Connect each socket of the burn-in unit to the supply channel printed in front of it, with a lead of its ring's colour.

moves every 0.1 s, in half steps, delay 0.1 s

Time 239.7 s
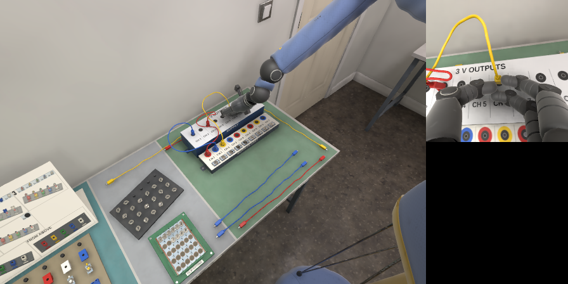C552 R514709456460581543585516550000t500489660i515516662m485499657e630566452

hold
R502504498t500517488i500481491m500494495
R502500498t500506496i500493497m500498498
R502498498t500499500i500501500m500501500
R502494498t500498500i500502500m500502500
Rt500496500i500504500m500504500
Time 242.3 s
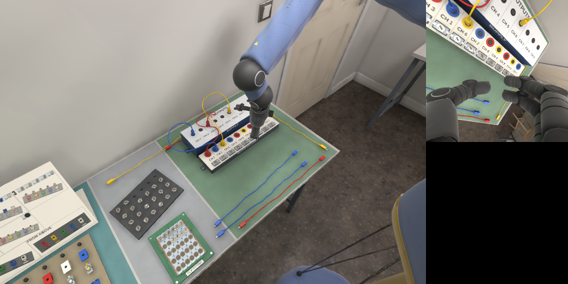C552 R543685412515591539527458587021t500477659i515521660m485521660e589550448

R560524426478462439500e387506459
R572548438474464441500e401522461
R581572460475470453500e429538470
R584588484479480469500e472558489
R580594502
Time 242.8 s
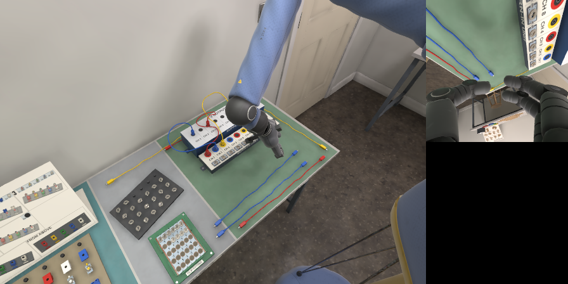C552 R562698397547582532479475594021t500477659i515521660m485521660e560552438

R568586512496500496500
R554572514e534560513
R540556513e534546513
R530540509e524528509
R520524505
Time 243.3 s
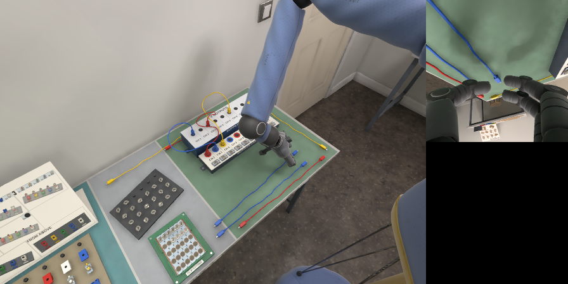C552 R577719401550581530477479595021t500477659i515521660m485521660e563568439

R510510502
hold
hold
hold
R504500498500498502500
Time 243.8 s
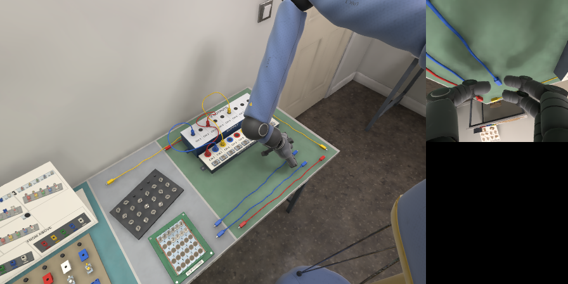C552 R579722402549582530477479595021t500477659i515521660m485521660e565570439

R508502500
R510504502500498500500
R508504502500498500500e518514505
R508504500502496502500e526520509
R512504502e526518509
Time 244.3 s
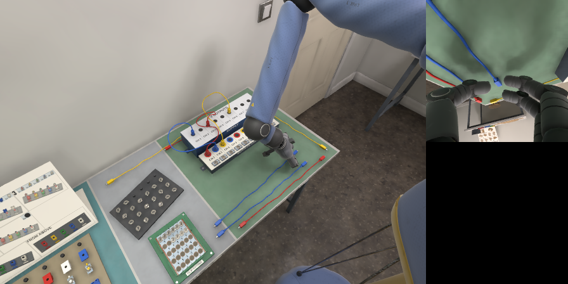C552 R580724403548582531475479594021t500477659i515521660m485521660e567572440

R510504502500498500500e520512507
R510504502500498500500e512508504
R508504500e506504502
R508504500
R508502502
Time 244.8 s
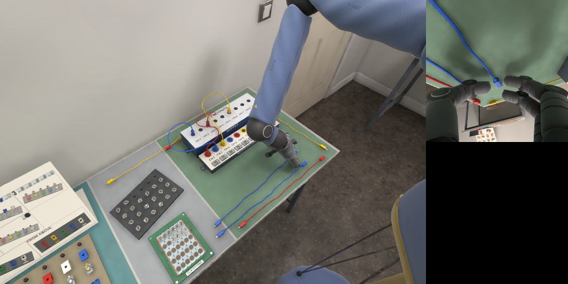C552 R583726404547582532473478594021t500477659i515521660m485521660e570575441

R508502502
R508504502
R510504502
R510502502
R510502502
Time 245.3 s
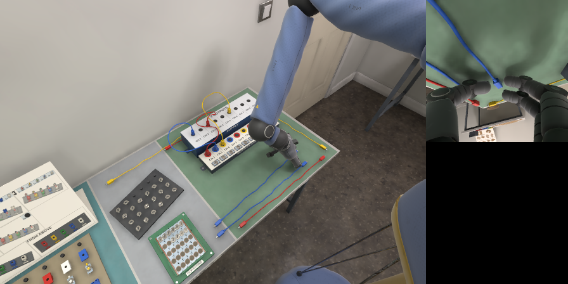C552 R585727405547582532473478594021t500477659i515521660m485521660e572576441

R510502500
R508502500
R508502502
R508504502
R508504502
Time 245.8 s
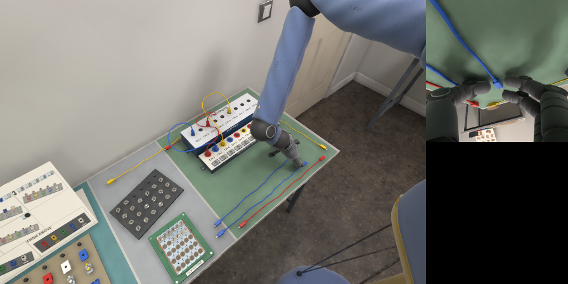C552 R587729406547582532473478594021t500477659i515521660m485521660e573576442

R508502502e520510505
R500496498e502500500
Re494496498
hold
R502498498
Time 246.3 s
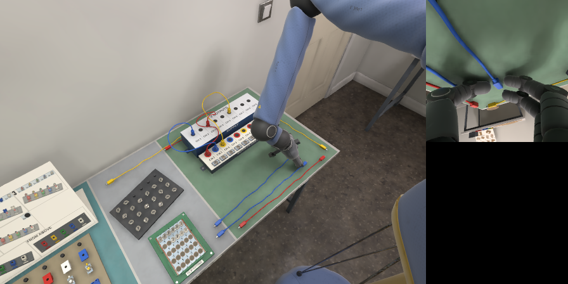C552 R587729406547582532473478594021t500477659i515521660m485521660e574577442

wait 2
R504496498t500503500i500497500m500498500
R506494498t500503499i500498499m500498499
Rt500502500i500498500m500498500
Rt500503498i500497499m500497499
Rt500499500i500501500m500501500
Rt500503499i500498499m500498499
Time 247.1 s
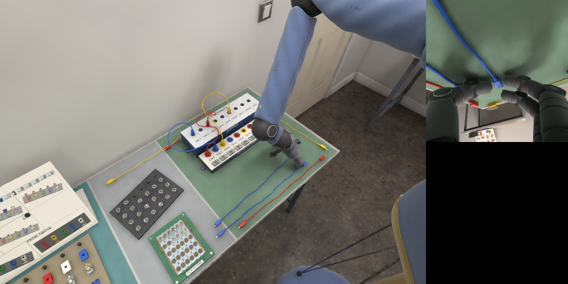C552 R588729406547582532473478594015t500481658i515518659m485518659e575576442

Rt500502501i500497501m500497501
Rt500504501m500496501
Rt500503501i500496501m500496501
Rt500504500i500495500m500495500
Rt500504500i500495500m500495500
Rt500499500i500500499m500495500
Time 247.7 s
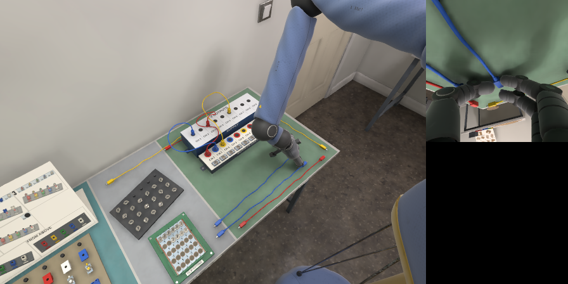C552 R588729406547582532473478594007t500485659i515515660m485514660e574577442

Ri500500499m500495500
Rt500503498i500496498m500498499
Rt500512493i500489495m500493495
Rt500519488i500484491m500488491
Rt500519487i500481489m500488491
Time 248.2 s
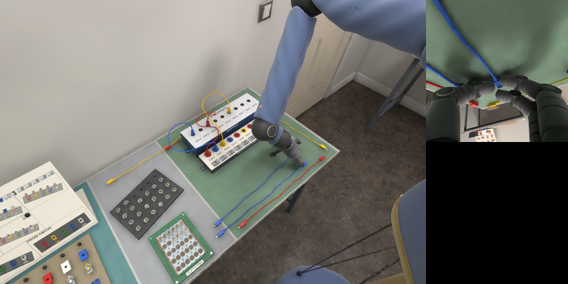C552 R588729406547582532473478594003t500486658i515515660m485507659e575576442

Rt500519487i500479488m500491495
Ri500477488
hold
Rt500519487i500476487m500493496
R502494500
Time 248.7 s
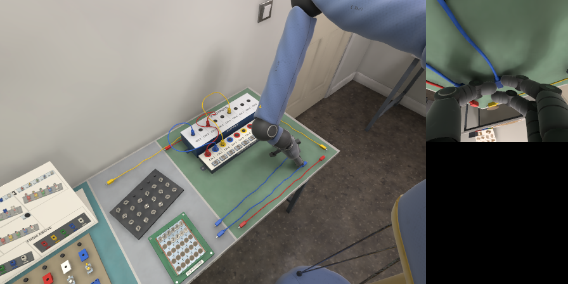C552 R588729406547582532473478594000t500488658i515516661m485500655e575576442

R502472500
R500442498500500502500
R492416498504504512500t500520486i500475485m500492495
R482404499511510524500e577442530
R466416499515518542500e595448529
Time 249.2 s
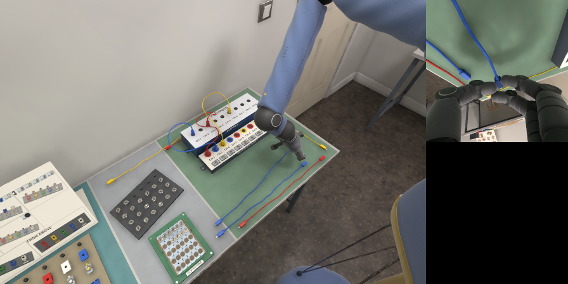C552 R586715407542584533477475594000t500488659i515516662m485500656e582570446

R450436501518524556500e611466527
R438454504516526564500
R430468504510528566500e639502516
R424476504504528566500e652508510
R422480504502528564500e656510501
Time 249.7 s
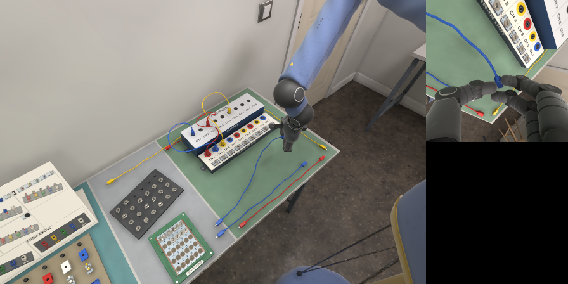C552 R569702408502593538518463591000t500488659i515516662m485500656e611562452

R434482504500522554500e640508496
R436496506496522554500
R450494509495518544500
R456488503493514538500
R458494503491512536500
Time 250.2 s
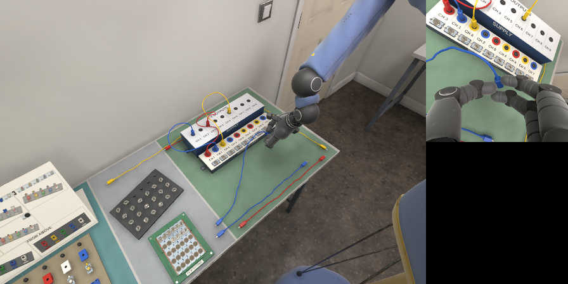C552 R552699410471588538548479585000t500488659i515516662m485500656e639564452

R460496505491510536500t500520487i500474484
R460496505491510534500
R460498505489510534500
R460504507487508536500
R460508509487508536500
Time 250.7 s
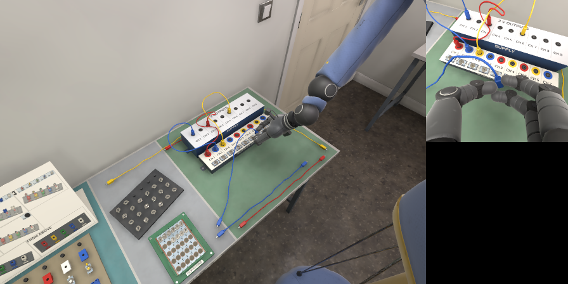C552 R541699411450579535560503580000t500489660i515516662m485500656e651563450

R462510509487510536500
R460524511489508530500
R456540513493504520500
R462544511496502512500e452538501
R476538507i500473483m500491494e474538499
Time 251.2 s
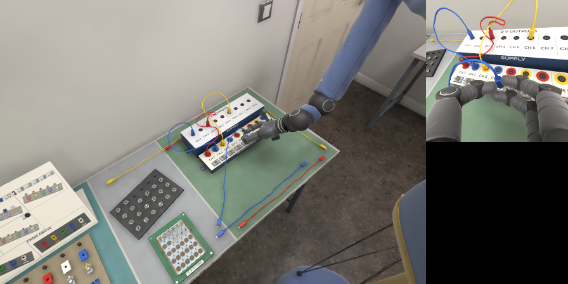C552 R529706415434568531561525575000t500489660i515516662m485500656e639568451

R488528504e486528498
Re488514500
hold
hold
hold
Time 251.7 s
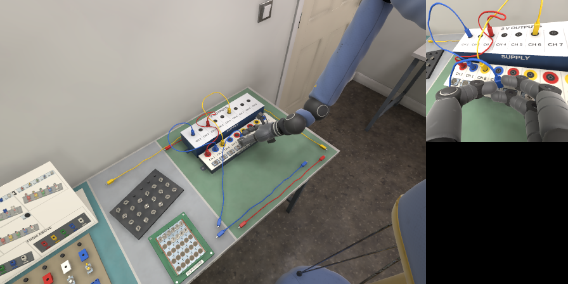C552 R526711416433567531561527574000t500489660i515516662m485499656e635573451

R486496506
R468496515
R457498519
R455502521
R459506519
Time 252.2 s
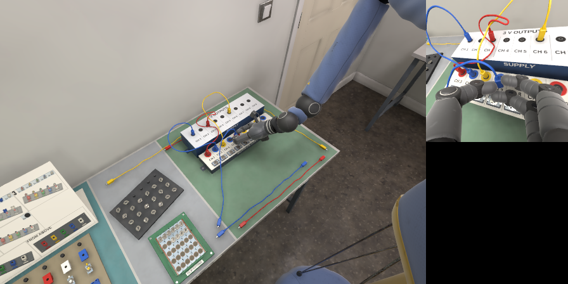C552 R519711419433567532561527574000t500489660i515516662m485499656e633573451

R466510515
R480514509502500500500
R492516504
R498508500
R500500498
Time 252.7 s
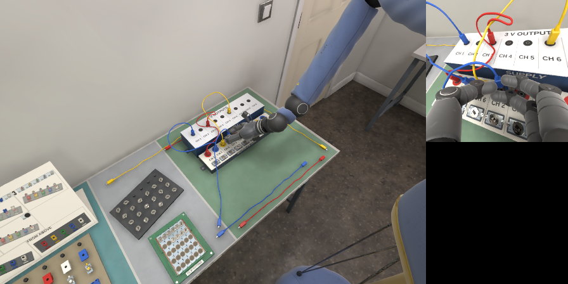C552 R512715423433567532561526575000t500489660i515516662m485499656e627575451

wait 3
R502498498
R502500498i500472482
hold
R502500498
hold
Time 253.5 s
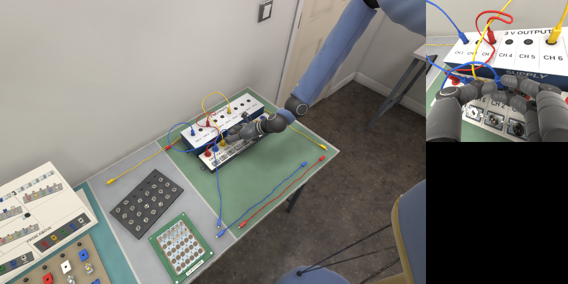C552 R512716423433567532561526575000t500489660i515516662m485499656e627576451

R504500496
hold
R506500496
hold
R506500496500500498500
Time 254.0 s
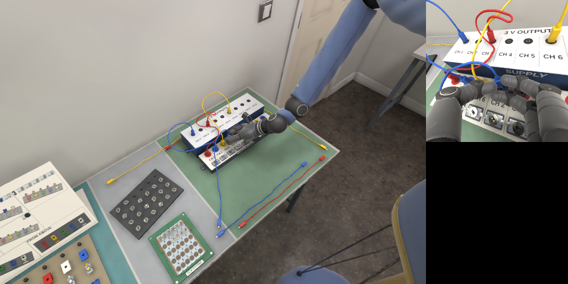C552 R512716423433567532561526575000t500489660i515516662m485499657e626576451

R506498496500500496500
R504496496500500494500
R506498496500500492500
R506498494502500492500
R506498494502500492500
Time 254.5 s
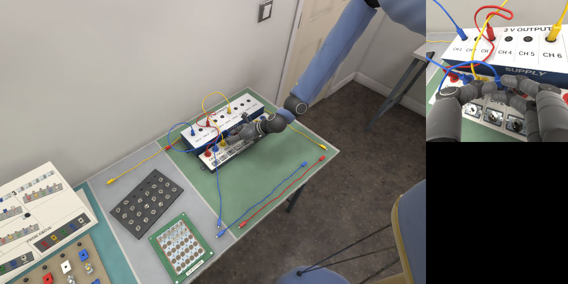C552 R513717422436570532562523575000t500488660i515516662m485499657e627575451

R506498496500500492500
R504498496
hold
hold
R502500498
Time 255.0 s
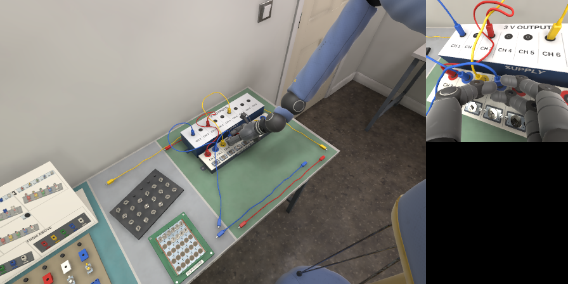C552 R514717422439572532564520575000t500488660i515515662m485499657e627574451

R504502498
R504504496
R502504496
R502504498
hold
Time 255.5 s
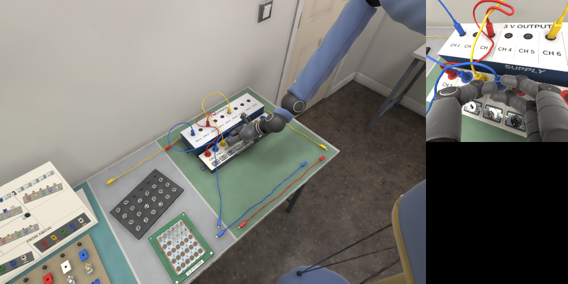C552 R514717422439572532564520575000t500488660i515515662m485499657e627575451

hold
R502504498
R502508498
R504510498
R502508498
R502506496496500492500
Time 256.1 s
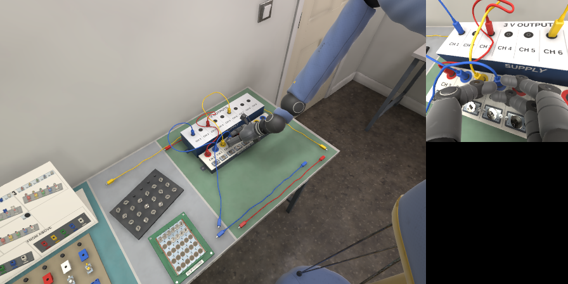C552 R514718422439572532564520575000t500488660i515515662m485499657e626575451

R502506498494500486500
R500506498492500484500
R500506498492500484500
R502506498494500488500
hold
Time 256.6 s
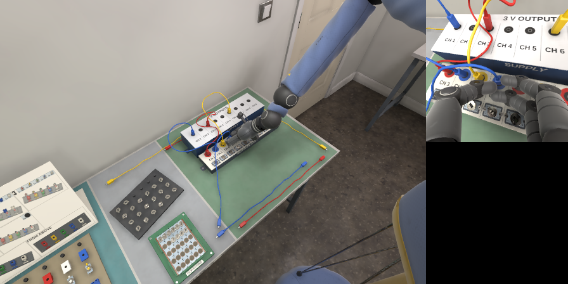C552 R514719422447580528566517573000t500488660i515516662m485499657e626573452

hold
R502504498t500516490i500478487m500493495
R502500498t500505497i500492496m500498498
R502498498500500500500t500499500i500501500m500501500
R502494498t500498500i500502500m500502500
Rt500496500i500504500m500504500
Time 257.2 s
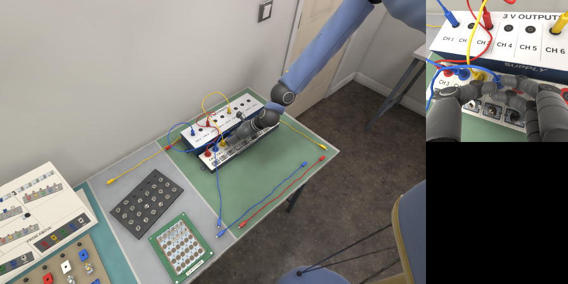C552 R515719422449581527566517573000t500488660i515515662m485499657e626573452

R502490496t500495500i500505500m500505500
R510472490t500489500i500509499m500518502
R517454477498502500500t500492499i500505499m500517503
R515450454480512499500t500496499i500501499
R504454430462522497500i500498499m500507501
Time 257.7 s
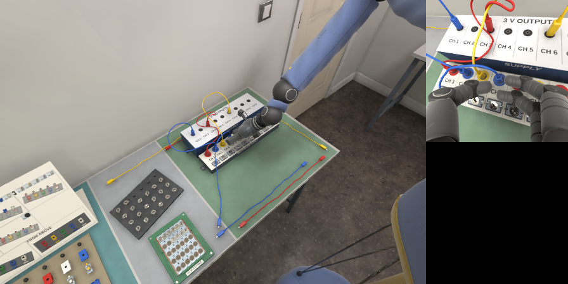C552 R517713420449582527566517573018t500478660i515523661m485514658e630570452

R494466418450530493500m500503501
R483478412442536490500t500500499e470492503
R477486405440540486500i500499500
R475488401441542482500
R477492395441542476500
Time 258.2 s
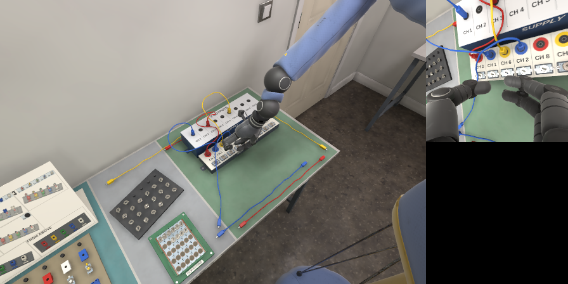C552 R514706397458591500585539536021t500477659i515522660m485520660e626568452

R475494393443542472500
R473498395447542466500
R471504395449542461500e412518491
R469510397451542459500
R471516399455540457500
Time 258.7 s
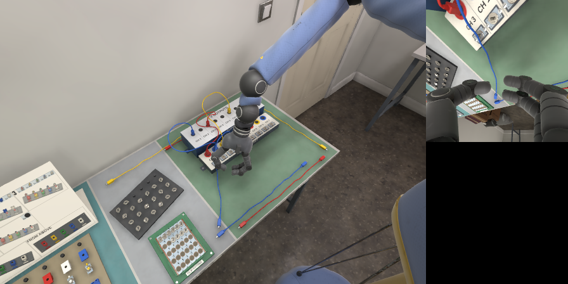C552 R508706368477591466597518482021t500477658i515521660m485520660e605573451

R473528403461532461500
R475540409471524469500
R480548427483514480500
R486550444e447540476
R493542460e463530481
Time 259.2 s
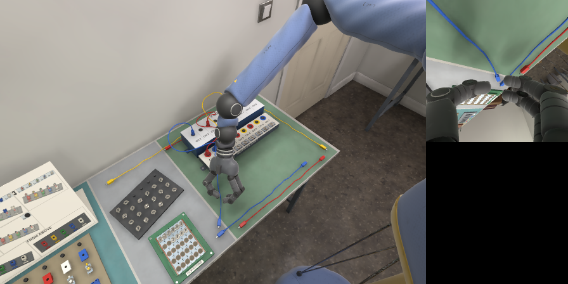C552 R501715343492582443588478457021t500477658i515521660m485520660e584585444

R495530472e478522487
R498514486e490510494
R500504496
hold
hold
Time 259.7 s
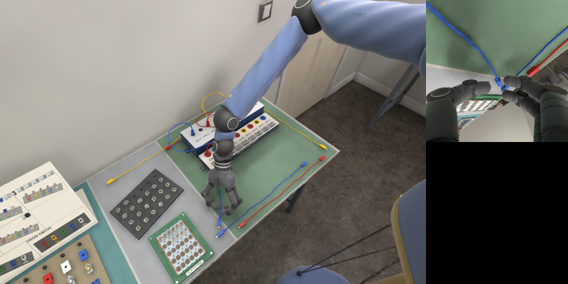C552 R499723337492582443588478457021t500477658i515521660m485520660e577589441

hold
R502498494
R500500490
R500502490500502500500
R500504490
R502504490
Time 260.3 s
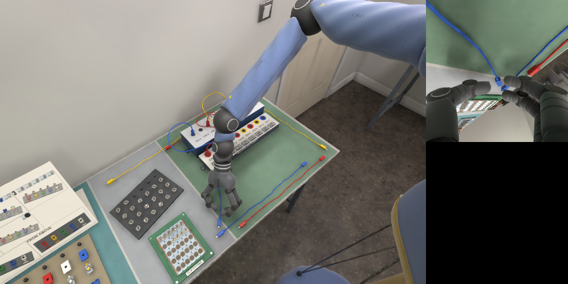C552 R499723336492582443587478456021t500477658i515521660m485520660e577590440

R502502490
R500502490
R500502488
R500502490502502500500
R500502490
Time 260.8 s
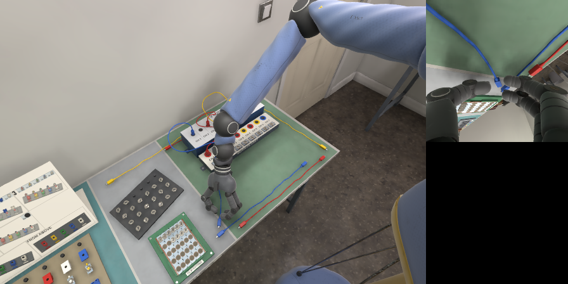C552 R499725334492582443587478456021t500477658i515521660m485520660e576592440

R500502490
R500502490500500502500
R498502492
R498504490
R500504490
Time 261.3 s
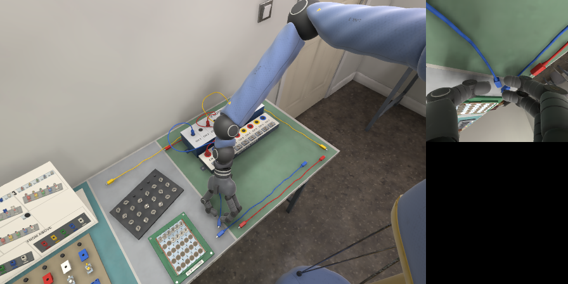C552 R498726332491582444587479455021t500477658i515521660m485520660e574593439

R500504490
R500502490
R500502490
R500502490
R500504490
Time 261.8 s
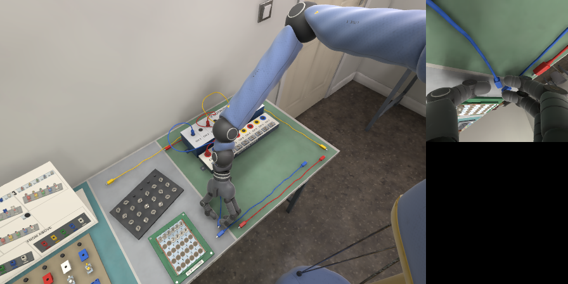C552 R497728329491582444587479455021t500477658i515521660m485520660e573595438

R500504490
R500502490
R498502490
R498504490
R502496500
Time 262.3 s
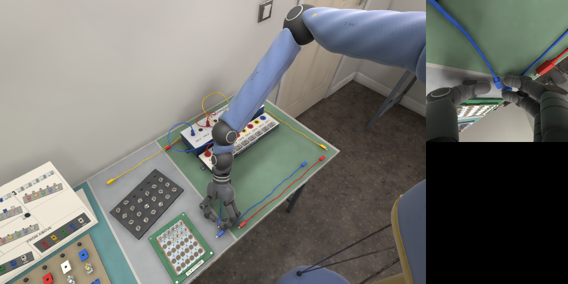C552 R497729327491582444587479455021t500478658i515521660m485520660e571596437

Rt500500501
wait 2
R502498498
hold
Rt500501500i500499500m500499500
Rt500504499i500497499m500497499
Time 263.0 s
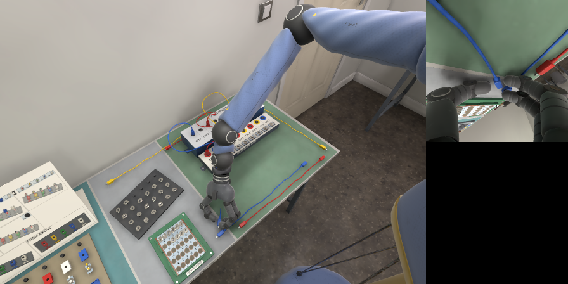C552 R497729327491582444587479455020t500478659i515521660m485520660e572596437

R504496498t500505497i500496498m500496498
Rt500506497i500495498m500495498
Ri500496498
Rt500498502i500501501m500502501
Rt500496503i500502502m500503502
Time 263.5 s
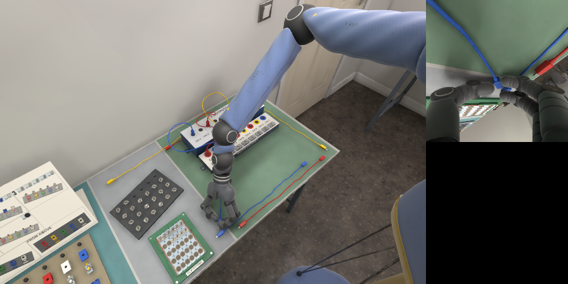C552 R497729327491582444587479455009t500484656i515516658m485515658e572596437

hold
Rt500502501i500498501m500498501
Rt500506500i500495500m500495500
hold
Rt500504500i500495500m500495500
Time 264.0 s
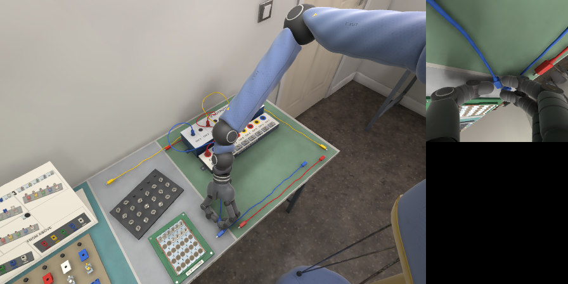C552 R497729327491582444587479455009t500484659i515516660m485515660e572596437

Rt500498500i500499500m500495500
Rt500498500m500495500
Rm500495500
Rt500507496i500494497m500496497
Rt500515492i500487494m500491494
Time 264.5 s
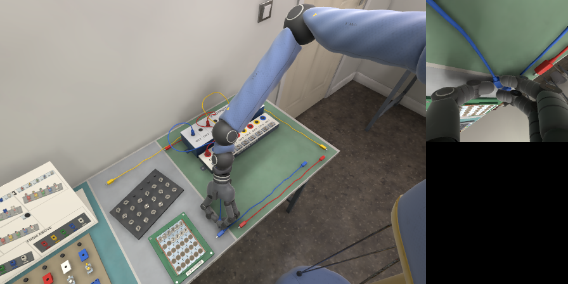C552 R497728327491582444587479455006t500484659i515515660m485508660e572596437

Rt500521486i500482490m500486490
Rt500517489i500483491m500490494
Rt500518487i500480489m500494496
Rm500495497
Rt500520487i500478488m500493496
hold
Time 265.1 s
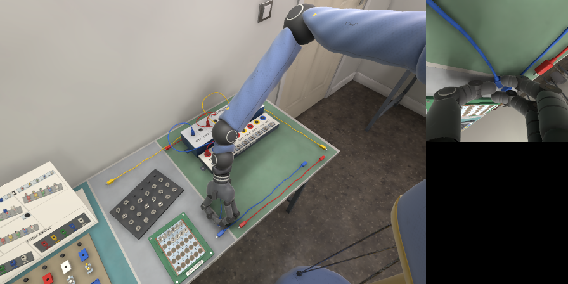C552 R497728328491582444587479455000t500488658i515516661m485500655e572596437

R502496496
R502476496t500520486i500476487m500492495
R502448498t500519487i500476487m500493496
R502418502t500516489i500479488m500495497
R500396502502500500500t500513492i500481491m500498499
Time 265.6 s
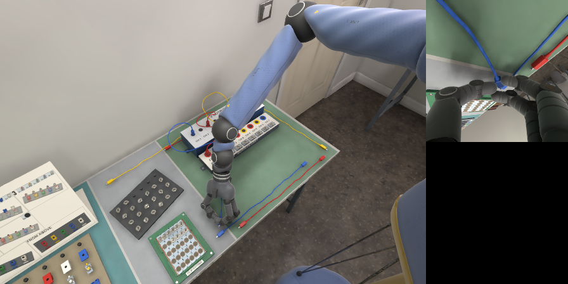C552 R497723328491582444587479455000t500489659i515516662m485500656e573593438

R496382512508500500500t500511492i500483491e513436520
R495378522518498497500t500513491i500481490m500497498e498428514
R487388542534498497500t500516489i500480489m500495497e480424507
R482402563546498497500t500518487i500478487m500493496e458422495
R478422583552498494500t500520485i500476485m500491494
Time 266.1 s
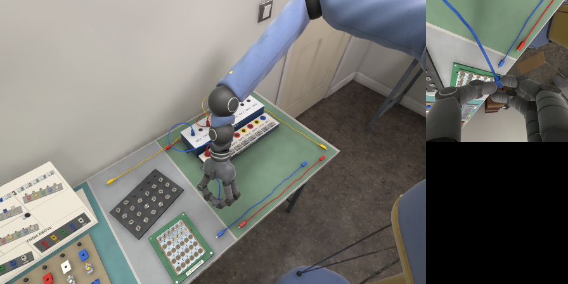C552 R496693334491589456587486453000t500488659i515516662m485500656e575576443

R475440601556498492500m500492494
R473456609558498492500t500521485i500475485m500491494
R471468613558498492500
R469478615556498492500e425460464
R471484615554498494500e425462460
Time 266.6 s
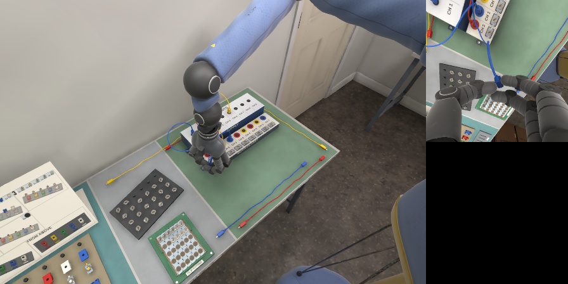C552 R489679363495600503587505451000t500488659i515516662m485499656e560561438

R471492611554498494500e421450452
R473500609552498492500e408434439
R473506609552498492500e398430423
R473512609554498492500e385444405
R477530603552500492500e383472395
